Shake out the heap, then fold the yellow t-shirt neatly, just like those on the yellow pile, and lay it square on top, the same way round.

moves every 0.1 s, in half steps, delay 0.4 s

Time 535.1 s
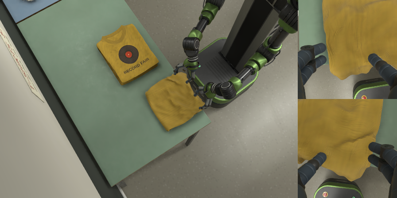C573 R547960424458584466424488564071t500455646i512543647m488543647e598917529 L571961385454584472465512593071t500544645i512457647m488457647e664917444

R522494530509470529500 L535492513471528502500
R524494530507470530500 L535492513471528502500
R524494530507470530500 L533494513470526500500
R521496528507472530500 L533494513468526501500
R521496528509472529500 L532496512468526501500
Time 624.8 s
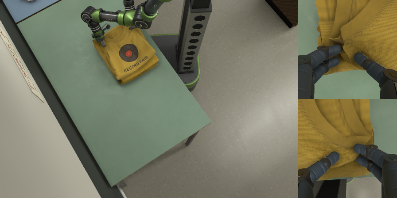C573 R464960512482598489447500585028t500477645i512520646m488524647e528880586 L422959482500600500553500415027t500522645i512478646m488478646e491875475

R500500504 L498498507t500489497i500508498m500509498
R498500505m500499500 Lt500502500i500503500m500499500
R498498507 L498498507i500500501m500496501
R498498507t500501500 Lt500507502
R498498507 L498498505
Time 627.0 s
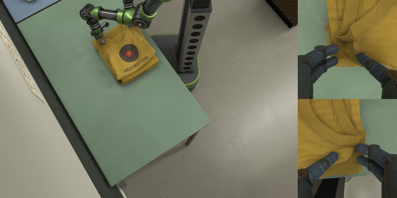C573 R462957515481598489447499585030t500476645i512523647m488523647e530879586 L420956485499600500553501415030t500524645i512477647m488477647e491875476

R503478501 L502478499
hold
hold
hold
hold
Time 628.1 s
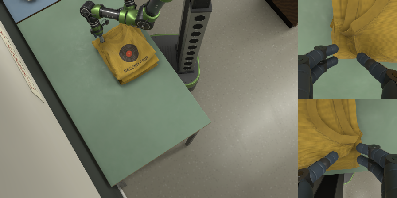C573 R462949514477597490447497585032t500475646i512524647m488524647e532879588 L420949484495600502553504416033t500525646i512476647m488476647e495876474

R510460481495500515500t500479499i500517500m500517500 L530460442524494519500t500518500i500484500m500484500
R511460483495500515500i500509500m500510500 L530458442524494519500i500489499m500489499
R511460483495498515500i500505500m500505500 L531458441524494519500t500504499i500494499m500494499
R511460483495498515500 L533460441523496517500
R512460476495498515500 L537462439523496515500
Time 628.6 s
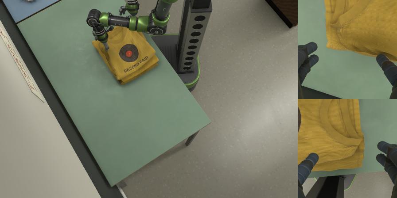C573 R464941511468594487447494584107t500437646i512562647m488561647e534878593 L426941473483597519554525420108t500563646i512439648m488439648e511880468

R514460469494500513500 L541462438519498512500
R516460462494500513500 L542464435517498511500
R515460460495498510500 L542464435517498511500
R514460458495498510500 L543464437516496509500
R514460458495498510500 L543464437516496509500
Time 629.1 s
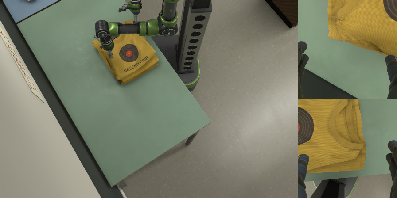C573 R465933507459590483447491584126t500425645i512574647m488574647e534877597 L431933462471590534553544428126t500575645i512426646m488426646e524881467

R516460458494498513500 L543464437516498509500
R516460458494498513500 L543466437517498511500
R514460458494498513500 L543466437517498511500
R515460460493500511500 L542464435516498509500
R515460460493500511500 L542464435516498509500
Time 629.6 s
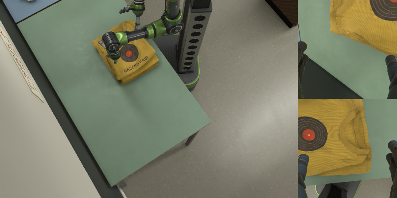C573 R468925499452586480447490584126t500425645i512574647m488574647e531877598 L439926449464582544550557435126t500575645i512426646m488426646e529880470

R515460460495498510500 L542464435516498509500
R514460458495498510500 L543464437516498509500
R513462461495498510500 L542466440516498509500
R511472472 L531476457
R508484486498500505500
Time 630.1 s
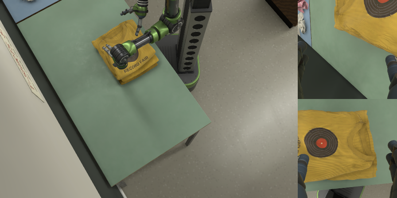C573 R471917490445580477447489584126t500425645i512574647m488574647e526878597 L447919436458574553547568443126t500575645i512426646m488426646e527880471

L508494493503500501500
hold
hold
hold
hold
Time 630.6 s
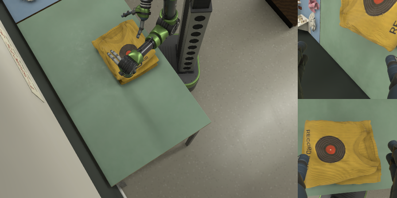C573 R472911483441576474447488584126t500425645i512574647m488574647e523879594 L454913425454566559544575451126t500575645i512426646m488426646e523881468

hold
L501498502
hold
L501498504
hold
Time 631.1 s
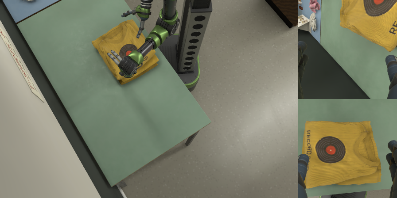C573 R473911483440576474447488584126t500425645i512574647m488574647e523879594 L454913425453565560544576451126t500575645i512426646m488426646e523881468

hold
hold
hold
hold
hold
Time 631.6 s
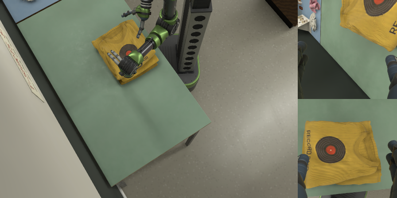C573 R473911483440576474447488584126t500425645i512574647m488574647e523879594 L454913425453565560544576451126t500575645i512426646m488426646e523881468

hold
hold
hold
hold
hold
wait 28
done
